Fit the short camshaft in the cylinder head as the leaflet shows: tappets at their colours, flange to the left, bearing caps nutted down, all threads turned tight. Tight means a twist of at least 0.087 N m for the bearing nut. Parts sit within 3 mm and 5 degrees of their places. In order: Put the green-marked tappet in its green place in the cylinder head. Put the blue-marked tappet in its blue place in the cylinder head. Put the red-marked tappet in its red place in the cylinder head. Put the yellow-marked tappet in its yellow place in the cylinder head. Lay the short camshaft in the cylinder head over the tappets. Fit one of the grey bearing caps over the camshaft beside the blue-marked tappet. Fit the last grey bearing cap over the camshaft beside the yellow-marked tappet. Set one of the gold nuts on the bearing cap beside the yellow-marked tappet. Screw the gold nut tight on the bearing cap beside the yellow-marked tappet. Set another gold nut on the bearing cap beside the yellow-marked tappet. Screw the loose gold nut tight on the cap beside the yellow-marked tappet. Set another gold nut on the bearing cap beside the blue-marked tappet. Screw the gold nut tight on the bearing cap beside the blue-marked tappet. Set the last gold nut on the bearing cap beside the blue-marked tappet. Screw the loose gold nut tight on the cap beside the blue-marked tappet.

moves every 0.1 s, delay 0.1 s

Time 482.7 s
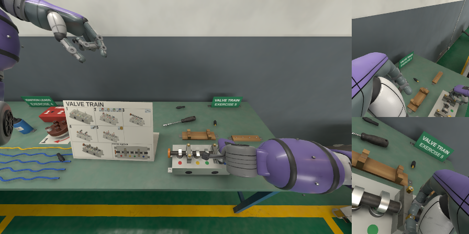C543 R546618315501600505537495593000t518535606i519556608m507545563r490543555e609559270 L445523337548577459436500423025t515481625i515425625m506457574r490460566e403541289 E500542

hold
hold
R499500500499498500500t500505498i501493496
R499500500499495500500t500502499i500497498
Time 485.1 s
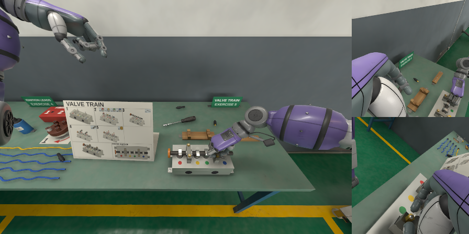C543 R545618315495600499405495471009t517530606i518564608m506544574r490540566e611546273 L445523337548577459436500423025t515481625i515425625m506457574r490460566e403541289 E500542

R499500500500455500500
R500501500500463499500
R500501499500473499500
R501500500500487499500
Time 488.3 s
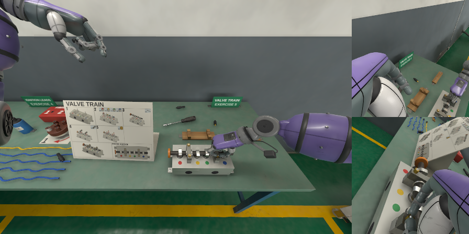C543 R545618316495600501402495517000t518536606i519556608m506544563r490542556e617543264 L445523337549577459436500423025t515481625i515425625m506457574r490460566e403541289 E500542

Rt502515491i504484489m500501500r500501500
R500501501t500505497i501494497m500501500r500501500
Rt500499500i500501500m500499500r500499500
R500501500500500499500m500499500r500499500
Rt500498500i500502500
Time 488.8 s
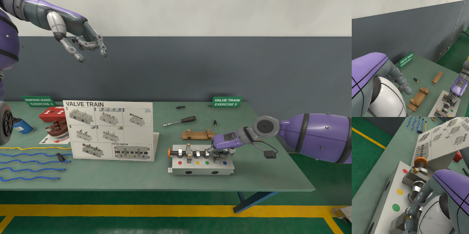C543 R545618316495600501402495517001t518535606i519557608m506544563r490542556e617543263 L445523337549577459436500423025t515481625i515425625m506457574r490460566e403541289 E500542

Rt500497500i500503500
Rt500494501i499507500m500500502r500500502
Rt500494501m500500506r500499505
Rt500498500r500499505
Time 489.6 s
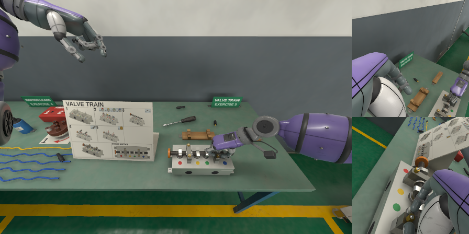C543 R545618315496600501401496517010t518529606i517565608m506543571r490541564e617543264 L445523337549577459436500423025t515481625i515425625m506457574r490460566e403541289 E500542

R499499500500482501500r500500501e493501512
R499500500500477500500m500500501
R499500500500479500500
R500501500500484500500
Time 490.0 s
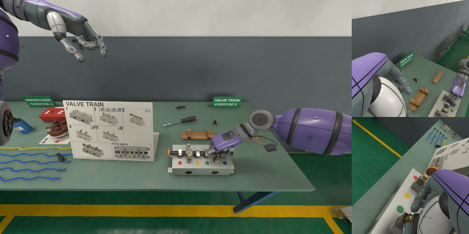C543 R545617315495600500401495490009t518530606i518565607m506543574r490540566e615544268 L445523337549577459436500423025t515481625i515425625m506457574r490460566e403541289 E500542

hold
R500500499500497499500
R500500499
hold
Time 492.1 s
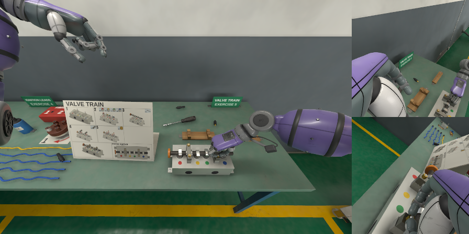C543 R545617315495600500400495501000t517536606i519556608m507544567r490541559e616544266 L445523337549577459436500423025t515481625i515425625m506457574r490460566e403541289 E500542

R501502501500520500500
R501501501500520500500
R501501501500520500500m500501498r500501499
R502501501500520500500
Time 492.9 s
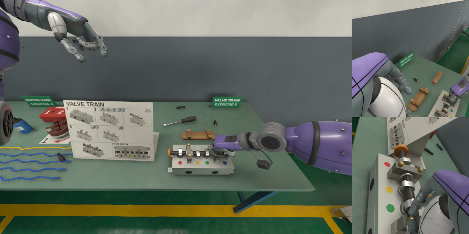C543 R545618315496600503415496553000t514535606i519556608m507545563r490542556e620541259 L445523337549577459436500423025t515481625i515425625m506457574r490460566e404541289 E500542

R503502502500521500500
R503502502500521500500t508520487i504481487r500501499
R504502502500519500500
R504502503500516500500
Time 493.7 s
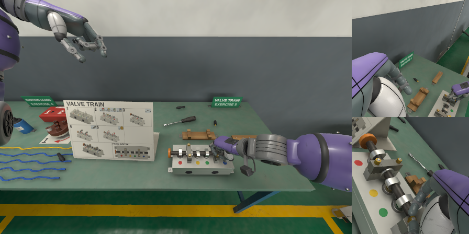C543 R545618315497600504445495583000t512535606i519556608m507545563r490543555e621545256 L445523337549577459436500423025t515481625i515425625m506457574r490460566e404541289 E500542

R505502503t509516491i503485491
Rt503506497i501495497
R504502503t498500500i501500500
R504502503t498499500i500501500
R503501502t498498500i499502500
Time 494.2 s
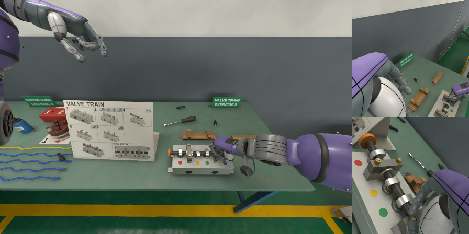C543 R545618315497600504445495583001t514535606i519556608m507545563r490543555e621545256 L445523337549577459436500423025t515481625i515425625m506457574r490460566e404541289 E500542

R500501500t499497500i499503500
Rt501494501i500507500m500500502r500499502
R499500499t503496500i499506499m500499506r500499505
Rt504498500r500499505
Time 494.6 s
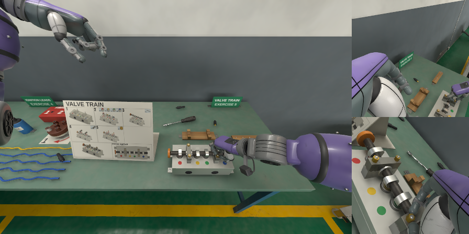C543 R546618316498600504445495584004t512532606i519559608m507545563r490543555e620545256 L445523337549577459436500423025t515481625i515425625m506457574r490460566e403541289 E500542

Rt504500500m500500506r500499505
Rm500500506r500499505
R500499500r500499505 L500501500t500501500i500499500
R500494500r500499503 L502504499t500507500i500493500
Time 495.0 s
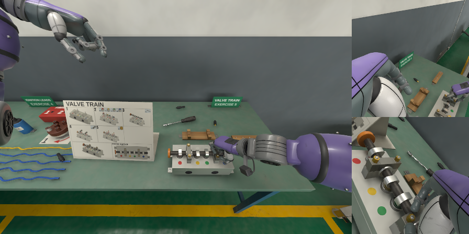C543 R546618315498600504445495584010t516529607i518565607m507544571r490541562e620546256 L445523337549577459436500423025t515481625i515425625m506457574r490460566e403541289 E500542

R501488501499500501500r500499502 L504508499500499500500t500509500i500492500e493505494
R508485505497503504500 L507515497500497500500e487510488
R517485510494506509500 L510523496500496500500e483514482
R524485515491509515500 L514532494500494500500e482519477
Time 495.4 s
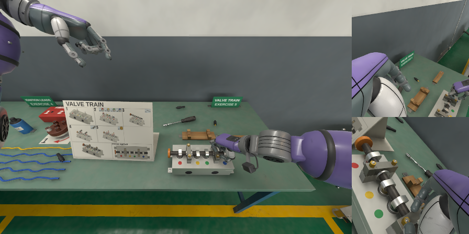C543 R547614316496600502447496584010t517529607i518565607m507544574r490540566e621543254 L446526336549578460437500422037t515489625i515418625m506457574r490460566e401543286 E500542

R529485518488512520500 L517539494500492500500e483524475
R529486517488514522500 L518543493500491499500e486529475
R528487516489515524500 L519545493499490499500e490532476
R527487515490515525500 L519543492500489499500e491529475
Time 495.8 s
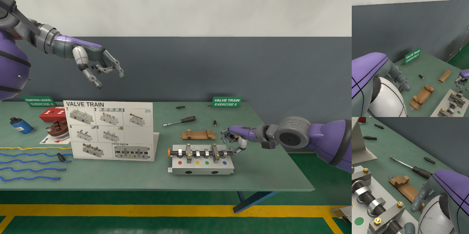C543 R556608322471595491461497592010t517529607i518565607m507544574r490540566e624540248 L453542334553578465445500416038t515490625i515417625m506457575r490460566e394552277 E500542

R528487515491515526500 L520544491500488500500e491525473
R528488515492514525500 L519544492500487500500
R530486516494513524500 L519544492500487500500
R529485516496510518500 L519544492500487499500
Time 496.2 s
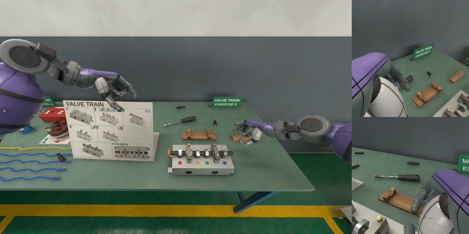C543 R565603327441580489479499598010t517529607i518565608m507544574r490540566e625540244 L460557331558577473458500409038t515490625i515417625m506457575r490460566e390563267 E500542

R527485516499506511500 L519544492500487499500
R519488513500503505500 L519544492500488500500
R514492509 L520545492500488500500
R507495505 L520543492500489500500
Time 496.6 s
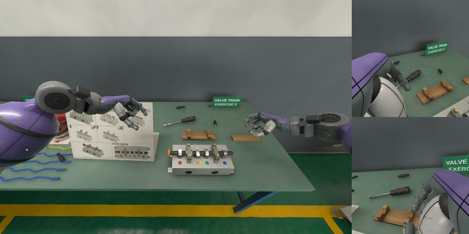C543 R576596334424565494491499600010t517529607i518565607m507544574r490540566e624541245 L468575328562577485475500403038t515490625i515417625m506457575r490460566e389570257 E500542

L520544491500489500500
L518541492500491500500
L517538493500492500500
L515534495500494500500
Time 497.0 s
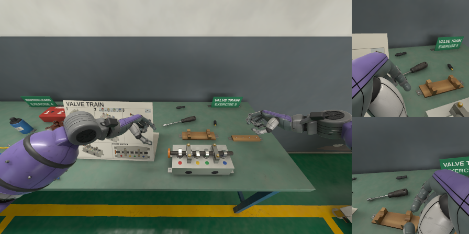C543 R579594336424564494492500600010t517529607i518565608m507544574r490540566e624541245 L477595325564577495492500400038t515490625i515417625m506457575r490460566e393579251 E500542

L513529496
L511526496500498500500
L510524496
L508518497
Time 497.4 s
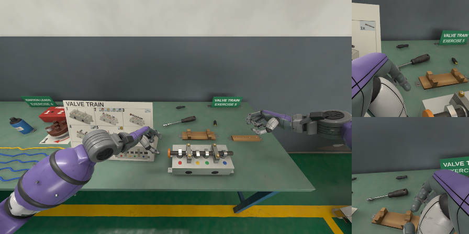C543 R579594336424564494492500600010t517529607i518565608m507544574r490540566e624541245 L483608323564576499498500400038t515490625i515417625m506457575r490460566e399588247 E500542

L506513498500499500500
hold
hold
L500500500
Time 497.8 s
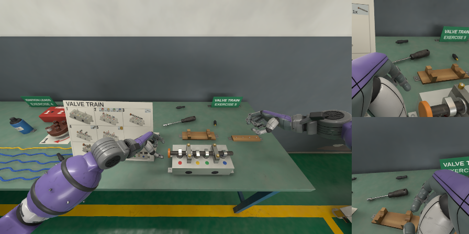C543 R579594336424564494492500600010t517529607i518565608m507544574r490540566e624541245 L485613322565576500499500400038t515490625i515417625m506457575r490460566e401591245 E500542

hold
L501501500
L503504500
L507509500
L510513499
L512515499
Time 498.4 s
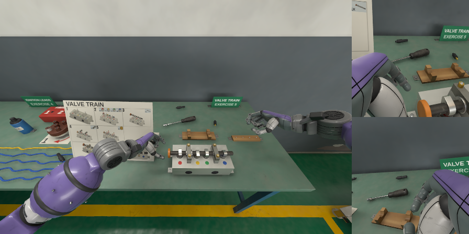C543 R579594336424564494492500600010t517529607i518565608m507544574r490540566e624541245 L487615322565576500499500400038t515490625i515417625m506457575r490460566e403592245 E500542

L512514499500500501500
L510512500
hold
hold
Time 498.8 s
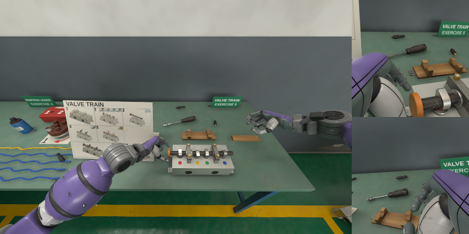C543 R579595336424564494492500600010t517529607i518565608m507544574r490540566e624541245 L491621322564577499499500400038t515490625i515417625m506457575r490460566e407596244 E500542

L500500500
hold
Lt500497500i500503500
Lt500495500i500505500
hold
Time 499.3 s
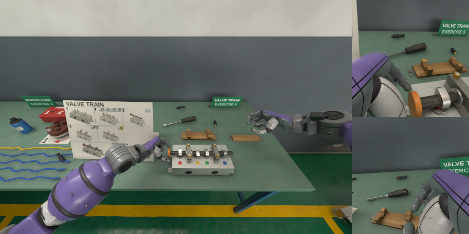C543 R579594336424564494492500600010t517529607i518565608m507544574r490540566e624541245 L492621322564577500499500400036t515489625i515419625m506457575r490460566e408596244 E500542

Li500505500
Lt500497500i500505500
Lt500497500i500505500
Lt500496500i500506500
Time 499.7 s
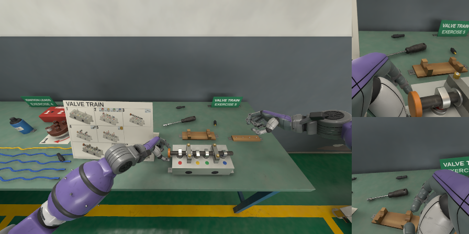C543 R579594336424564494492500600010t517529607i518565608m507544574r490540566e624541245 L492621322564577500499500400029t515484625i515425626m506457574r490460566e408596244 E500542

Lt500495500i500506500
Lt500494500i500501500
Lt500499499i500502499
Lt501495499i501507499m500500499
Lt501491498i502512498m500500497r500500497
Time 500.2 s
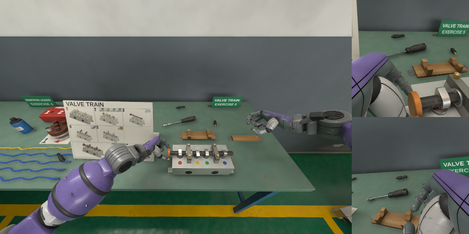C543 R579594336424564494492500600010t517529607i518565608m507544574r490540566e624541245 L492621322564577500499500400024t515481625i515427625m506457574r490460566e408596244 E500542

Lt501488498i502514497
Lm500500497r500500497
Lt501488498m500500497r500500497
Lm500500497
Lm500500497r500500497
hold
L500500499503500500500m500500497r500499497
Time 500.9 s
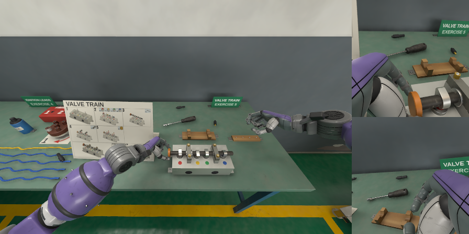C543 R579594336424564494492500600010t517529607i518565608m507544574r490540566e624541245 L492621322564577500499500400023t515480624i515429625m506457569r490460561e408596244 E500542

L500500498506500500500
L500500498508500500500m500500497r500499498
L500501498507500500500
L500501498507500500500m500499498r500499499
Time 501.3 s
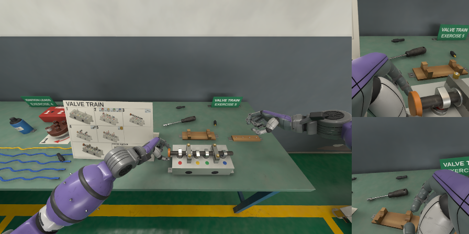C543 R579594336424564494492500600010t517529607i518565608m507544574r490540566e624541245 L492621322564577505499507400022t515480624i515429625m506457565r490459557e408597242 E500542

L500501498508501500500
L500501498508501499500
L500501498507500499500
L500501499504500500500
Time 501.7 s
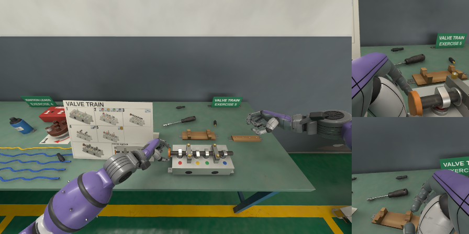C543 R579595336424564494492500600010t517529607i518565608m507544574r490540566e624541245 L492621322564575513499518402023t516479624i515429625m506456563r490458557e408598237 E500542

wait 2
Lt500495499i500507499
Lt499500500i500500501
Lt500501500i500499500
Lt500502500i500499500
L500501500t500502500i500499499
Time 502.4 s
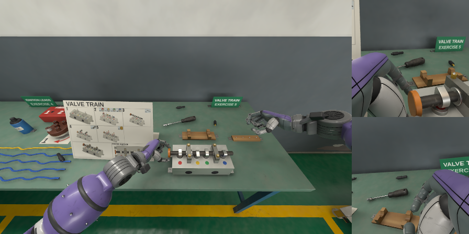C543 R579595336424564494492500600010t517529607i518565608m507544574r490540566e624541245 L492621322564575515499521402025t516480624i515426626m506456563r490458557e408598236 E500542

Lt500503500i500498500
Lt500508500i501491500m500501504r500501503
Lt500508500i500490500m500501507r500501505
Li500494500m500501507r500501505
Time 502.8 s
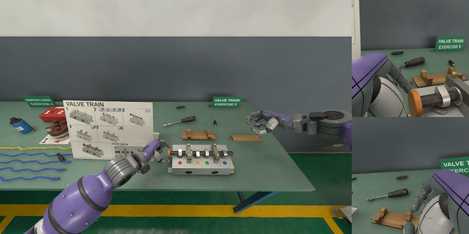C543 R579594336424564494492500600010t517529607i518565608m507544574r490540566e624541245 L492622322564575515499521402033t515486624i515420626m506456566r490458558e408598236 E500542

Lm500500506r500501506
Lm500500504
Lr500501503
Lr500500502
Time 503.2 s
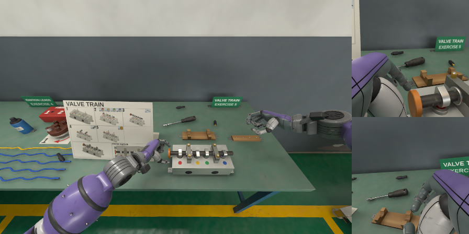C543 R579594336424564494492500600010t517529607i518565608m507544574r490540566e624541245 L492622322564575515499521402038t515490624i515417626m506457573r490460564e408598236 E500542

Lm500500501
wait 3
L498494500t500503500i500497500
L495487500t500508500i500491500
L491479500
L487476500
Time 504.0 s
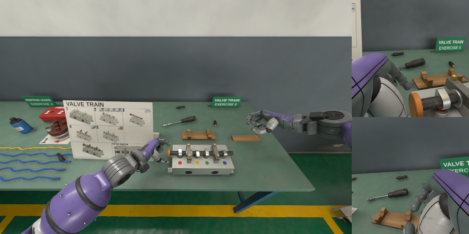C543 R579594336424564494492500600010t517529607i518565608m507544574r490540566e624541245 L491619322564575515499521402043t515493624i515413626m506457574r490460566e407597236 E500542

L478476498
L467479496
L453478494t499500500
L444477493
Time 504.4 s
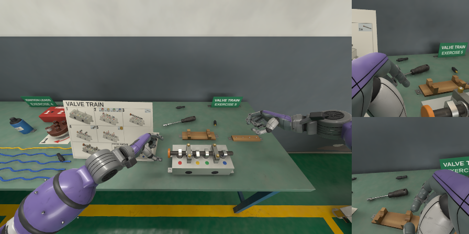C543 R579595336424564494492500600010t517529607i518565607m507544574r490540566e624541245 L482610321564575515499521402051t516498624i515408626m506457574r490460566e398590236 E500542

L440476493500499500500
L443477493
L458482495500500500500
L475489497
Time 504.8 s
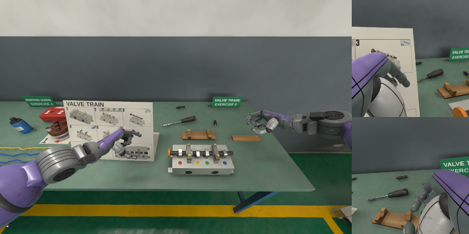C543 R579594336424564494492500600010t517529607i518565608m507544574r490540566e624541245 L458600318564575516500521402051t515498624i515408626m506457574r490460566e379562229 E500542

L483493498
L484494498
L484494498
L485494498
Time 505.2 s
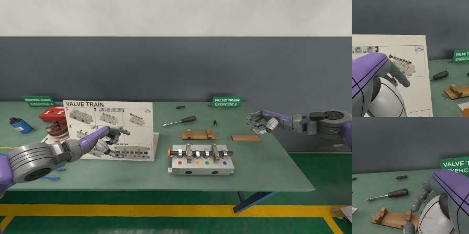C543 R579595336424564494492500600010t517529607i518565608m507544574r490540566e624541245 L449596317564575516499521402051t515498624i515408626m506457574r490460566e375546229 E500542

L490495499
L495498500
hold
hold
